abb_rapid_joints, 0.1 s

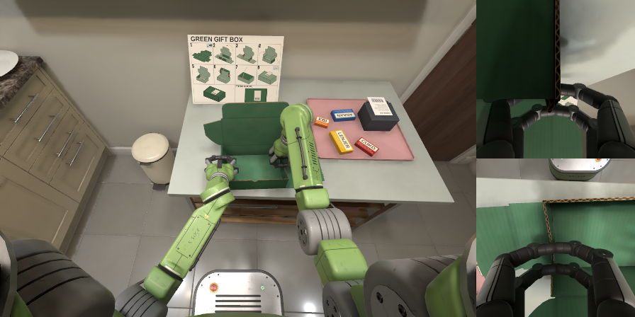R joints -4 -2 51 55 46 -129 -41, 533 -166 60, 2 0 -100, -3 100 -1, 0, tips 18 -6 128, 18 4 129, -18 5 129, -18 -5 130. L joints -29 -33 46 81 -19 -57 -33, 535 65 69, 82 3 -57, -2 100 2, 9, tips 19 8 128, 18 -17 128, -18 -5 130, -18 5 130. Torso joints 734. Base. Head 0 57. Camera 95 1 768, 54 0 -84, 0 -100 0
T_ROB_R: MoveAbsJ [-4.0,-1.6,51.1,54.6,46.4,-129.5,-41.1], vmax, fine, tool0;
T_ROB_R: g_MoveTo 0.0;
T_ROB_R: Set_thumb [18.0,-6.0,127.9];
T_ROB_R: Set_index [18.4,3.8,128.7];
T_ROB_R: Set_middle [-18.4,4.8,129.5];
T_ROB_R: Set_ring [-18.4,-5.0,129.6];
T_ROB_L: MoveAbsJ [-29.3,-33.2,46.2,81.3,-19.4,-57.0,-33.1], vmax, fine, tool0;
T_ROB_L: g_MoveTo 8.7;
T_ROB_L: Set_thumb [18.8,8.1,127.9];
T_ROB_L: Set_index [18.4,-16.6,128.0];
T_ROB_L: Set_middle [-18.4,-4.9,130.2];
T_ROB_L: Set_ring [-18.4,4.9,130.0];
Set_torso [733.9];
Set_base [0.0,0.0,0.0];
Set_head [0.1,57.3];

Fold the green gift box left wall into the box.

T_ROB_R: MoveAbsJ [-3.8,-1.2,50.3,53.8,46.5,-129.2,-41.5], vmax, fine, tool0;
T_ROB_R: Set_thumb [18.0,4.0,121.9];
T_ROB_R: Set_index [18.4,-14.2,116.7];
T_ROB_R: Set_middle [-18.4,-14.2,116.4];
T_ROB_R: Set_ring [-18.4,14.0,116.7];
T_ROB_L: MoveAbsJ [-29.9,-31.2,44.0,78.9,-22.9,-55.7,-31.5], vmax, fine, tool0;
T_ROB_L: g_MoveTo 0.0;
T_ROB_L: Set_thumb [18.8,0.1,123.9];
T_ROB_L: Set_index [18.4,-2.6,122.0];
T_ROB_L: Set_middle [-18.4,13.1,118.1];
T_ROB_L: Set_ring [-18.4,-13.0,117.8];
Set_torso [732.5];
Set_base [-0.1,-0.1,0.0];
